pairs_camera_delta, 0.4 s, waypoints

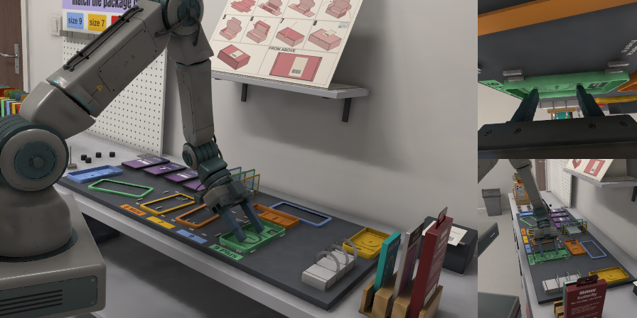R 26 166 1024, 53 81 -25, 61 -15 78, 61. Base. Camera 1223, 9 -96 -26

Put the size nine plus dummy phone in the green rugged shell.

position x=-8 y=-23 z=+4 rotation rx=-0.6 ry=+0.1 rz=-0.7 | base forward=+0 left=+0 turn_left=+0.0
